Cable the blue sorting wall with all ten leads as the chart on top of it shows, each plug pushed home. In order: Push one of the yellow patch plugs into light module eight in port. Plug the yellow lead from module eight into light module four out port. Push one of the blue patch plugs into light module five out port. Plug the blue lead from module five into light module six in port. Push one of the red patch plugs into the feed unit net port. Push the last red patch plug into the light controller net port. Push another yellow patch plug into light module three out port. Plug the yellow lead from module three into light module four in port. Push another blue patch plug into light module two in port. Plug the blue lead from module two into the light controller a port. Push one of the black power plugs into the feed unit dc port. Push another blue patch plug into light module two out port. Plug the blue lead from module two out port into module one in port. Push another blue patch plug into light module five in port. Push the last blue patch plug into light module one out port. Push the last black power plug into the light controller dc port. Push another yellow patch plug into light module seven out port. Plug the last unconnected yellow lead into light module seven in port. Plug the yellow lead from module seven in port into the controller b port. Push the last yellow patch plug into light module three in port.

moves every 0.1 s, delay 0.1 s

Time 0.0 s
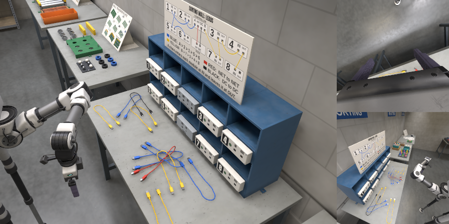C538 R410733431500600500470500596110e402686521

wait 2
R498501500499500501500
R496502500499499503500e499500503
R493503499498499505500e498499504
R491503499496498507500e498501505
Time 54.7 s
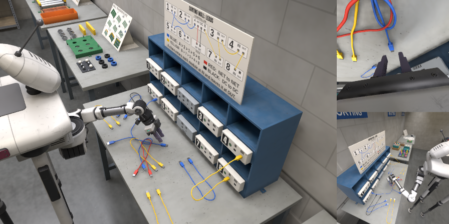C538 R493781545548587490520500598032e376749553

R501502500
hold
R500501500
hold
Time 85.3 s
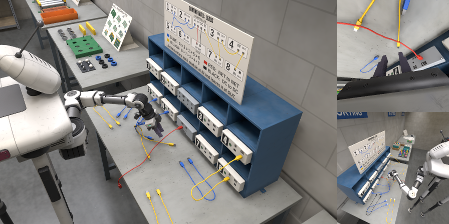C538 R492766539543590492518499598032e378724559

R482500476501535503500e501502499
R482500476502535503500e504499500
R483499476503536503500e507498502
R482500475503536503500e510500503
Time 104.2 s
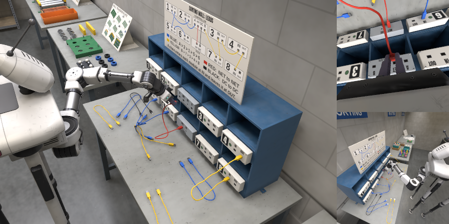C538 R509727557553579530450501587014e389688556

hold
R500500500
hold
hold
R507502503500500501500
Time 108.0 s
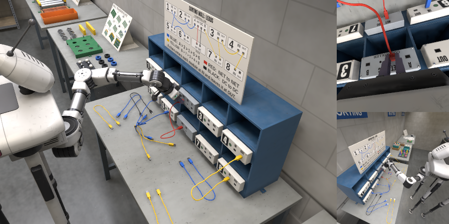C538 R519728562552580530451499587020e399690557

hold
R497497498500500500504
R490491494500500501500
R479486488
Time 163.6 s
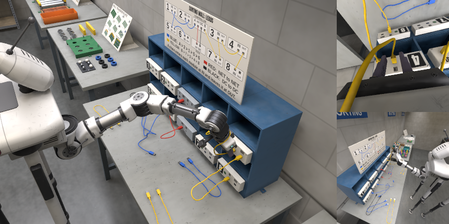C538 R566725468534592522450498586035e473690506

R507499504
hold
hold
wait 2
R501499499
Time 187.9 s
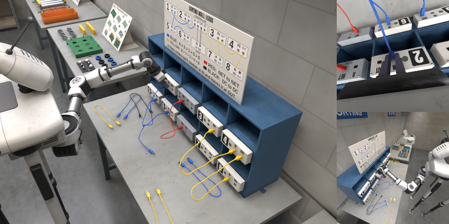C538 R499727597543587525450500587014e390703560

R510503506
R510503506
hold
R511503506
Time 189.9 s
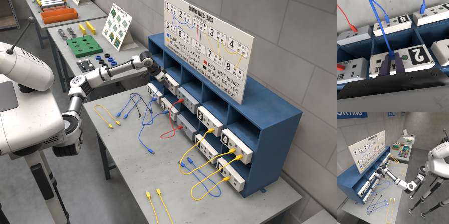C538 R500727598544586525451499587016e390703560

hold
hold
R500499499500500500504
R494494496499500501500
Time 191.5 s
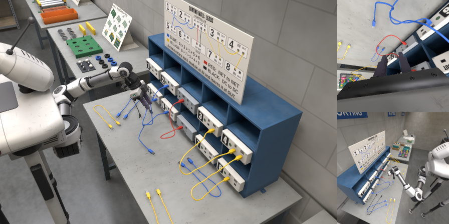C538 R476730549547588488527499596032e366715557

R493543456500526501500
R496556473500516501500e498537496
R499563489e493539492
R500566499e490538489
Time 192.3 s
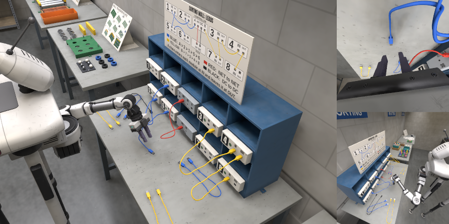C538 R474773534540588473555500583032e363743552

R504525498e501512496
R503514498e501506498
R501506499
R500502500
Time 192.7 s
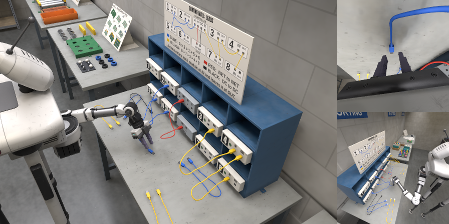C538 R476783533540588473555500583032e363748550

R500501500
hold
hold
hold
R501504499500504500500
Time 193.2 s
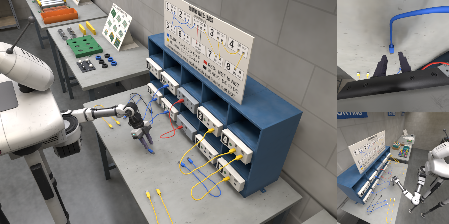C538 R476783533540588474555500583032e363749550

R503508497500509500500
R504512496500512501500
R503512497501512501500
R502513497501509500500
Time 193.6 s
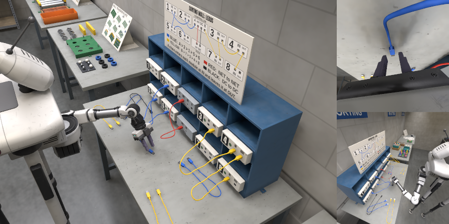C538 R477787532536588469565500576032e366749550

R502513498500505500500
R501512499500502500500
R500510500
R500507500
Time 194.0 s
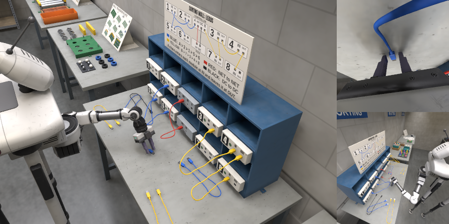C538 R478791531534588467570500571032e368751550

hold
hold
R500503500500500501468
hold
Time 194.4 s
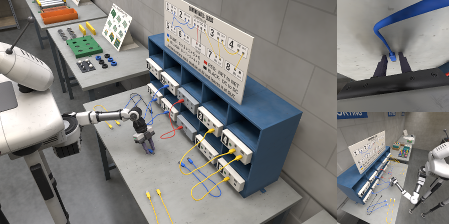C538 R478792531534588467570500571032e368752550

hold
hold
hold
hold
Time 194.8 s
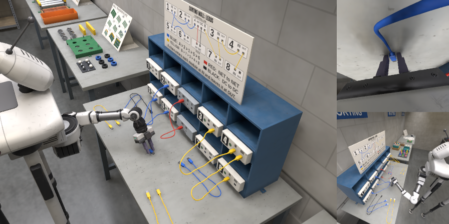C538 R477792531533588467570500571016e368752550

hold
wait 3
R500492500
R500479500e501487506
R500463500e502480509
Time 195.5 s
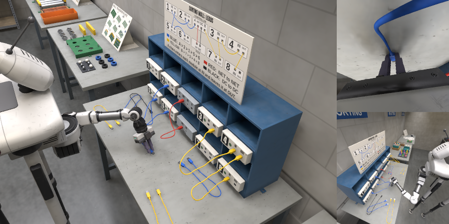C538 R477791531533588467570500571014e368751550

R500453500e504475511
R500443500e506473511
R501436500e508468512
R500432500e509466511
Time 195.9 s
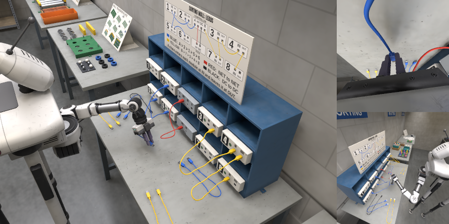C538 R477773531533589467570500571014e370742554

R500432500e510464510
R501432502500499499500e510461508
R503435504499495499500e509460507
R509447513499483499500
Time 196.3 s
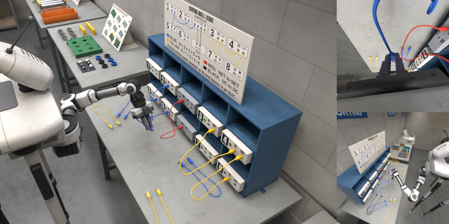C538 R478746532534588468570500572014e374727558

R514462522499471499500
R518474529499464499500
R518483530499463499500e496472498
R519488530499463499500
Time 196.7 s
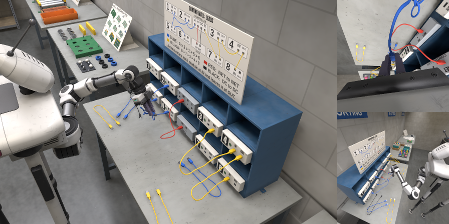C538 R482729539543588480542500591014e374714559

R519490530500462498500
R519495529500462498500
R519499529500463499500e512474499
R521505529500467499500e518475499
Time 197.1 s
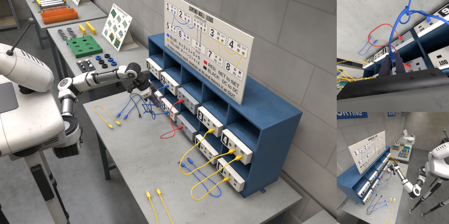C538 R490725551549587504491500600014e376703559

R524507527501473499500
R527507524501482499500
R528504521500490500500
R524502516500495500500
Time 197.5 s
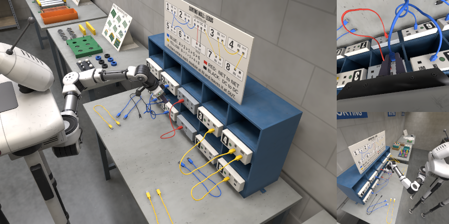C538 R500727562545586523454500589014e385696559

R518501511
R511500507
Re504496499
R501500501
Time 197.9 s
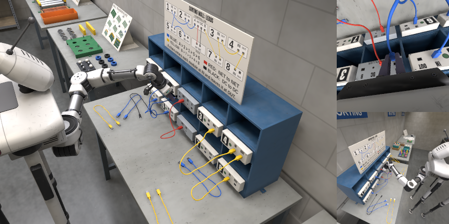C538 R507727567544586525450500587014e393696559

hold
R501500500
hold
hold
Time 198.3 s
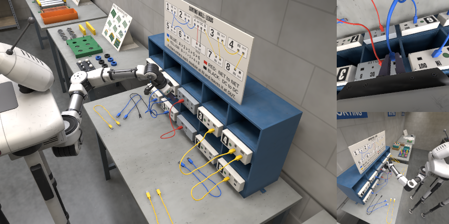C538 R508727567544586525451500587014e393695559

hold
R503500502
R507501504
R509501504
R507501503
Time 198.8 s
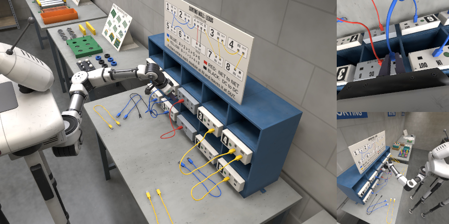C538 R509727568544586525451500587014e395695559

R506500504501500500500
R506499504
R507499503
R507501504
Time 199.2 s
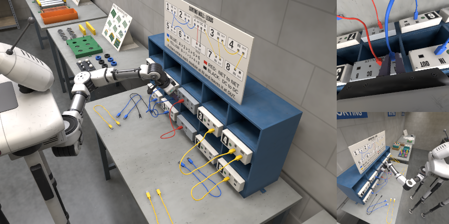C538 R512727569544586526451499587014e397696559

R509501505
R510502505
R511502506501500498500
R511503506
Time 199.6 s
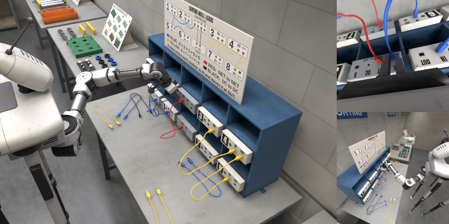C538 R514727570543587525451499587014e400696559

R510503506
R511503506
hold
hold
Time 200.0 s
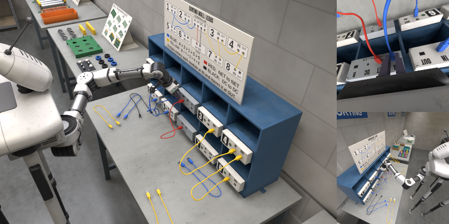C538 R514727571543587525451499587014e401696559

R507502504
R504502502501500498500
R501501500e496498500
R499501499500500499500e495497500
R498501498
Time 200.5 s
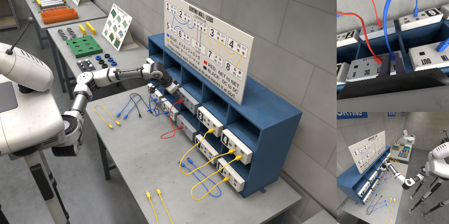C538 R514727571544586526451499587014e400696559

hold
hold
R500500500500500500500
hold
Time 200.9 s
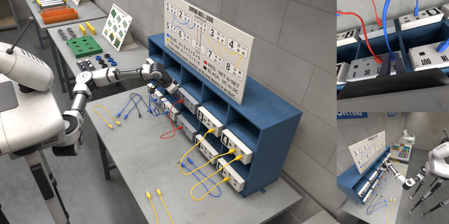C538 R514727571545586526451500587014e399696559

hold
hold
R499500500500500500514
hold
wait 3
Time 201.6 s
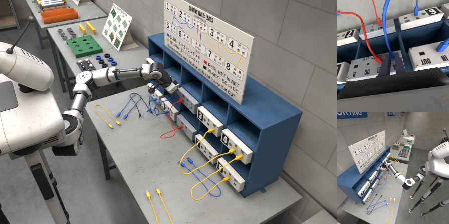C538 R514727571545585526451500587014e399696559

hold
R500499499
R495494497500500501500
R489487493499501501504
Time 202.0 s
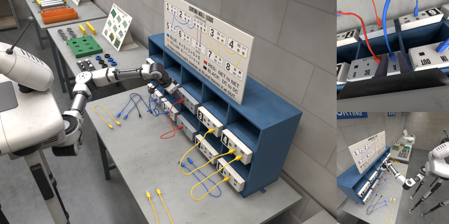C538 R514727571545586526451500587028e399696559

R478483487
R468485483e471491498
R458485490500507500500
R452484502500516501500
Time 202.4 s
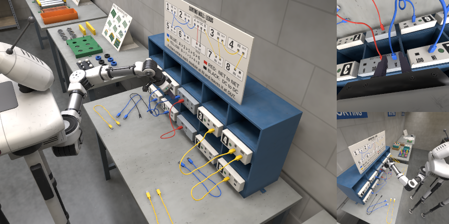C538 R504721565544586525452500588032e392693558

R452486521500525501500
R457491535500531501500e467528500
R462503544500534500500e478532501
R464516545500535500500e488534502
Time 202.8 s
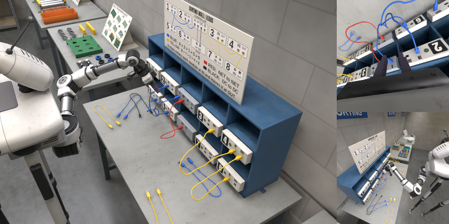C538 R486716574549587508486499599032e375700558

R464528543500535500500e494531502
R465534542500534500500
R467539539501531501500
R470543536501529501500
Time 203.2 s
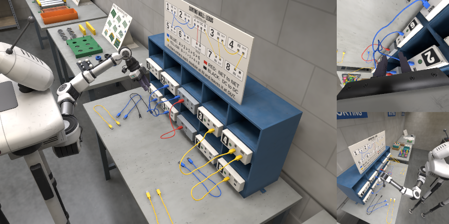C538 R472727592548586483533500595032e372712559

R473548532501526501500e513518502
R476552529501523500500e513515502
R479555526501521500500
R480556524501519501500
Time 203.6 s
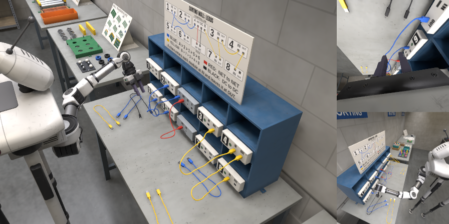C538 R461746605539586468563500578032e377720560

R483558520501516501500
R487557516501513501500e517516499
R493553508501508500500e509517498
R499546501
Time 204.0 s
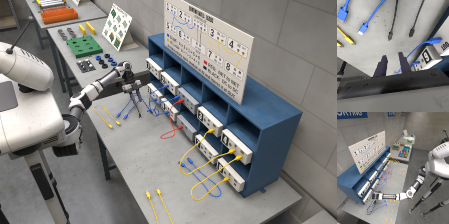C538 R455769612531587461578501562032e385727560

R502534497
R503523497
R502512498
R501506499
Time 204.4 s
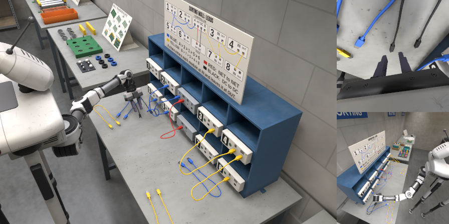C538 R455782611531587461579500561032e386734559

hold
R500501500
hold
hold
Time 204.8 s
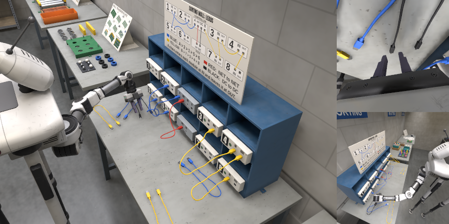C538 R455783611531587461579500562032e386735559

hold
hold
hold
R501500500
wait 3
R500501500501504500500
R501503499501509500500
